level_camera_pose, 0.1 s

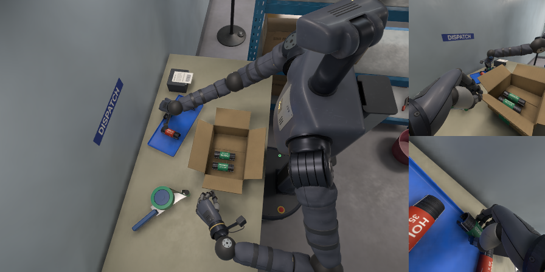R -269 1133 680, 16 94 30, -89 1 46, 31, tips 16 26 124, 21 71 125, 4 71 126, -13 66 121, -27 68 110. L -32 952 175, 12 74 66, 76 35 -54, 0, tips 15 -41 124, 21 -51 126, 4 -49 124, -12 -51 122, -28 -53 110. Base. Camera 1164, -6 91 42, 100 7 0
R433783420516594530411501546031t500500500i500500500m500500500r500500500l500500500 L492738294512574566576535446000t500500500i500500500m500500500r500500500l500500500 B500500500

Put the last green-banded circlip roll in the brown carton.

R433779420516594530411501546016t503535486i500479494m500486496r500495499l500499500 Lt500497499i499503499m500501500
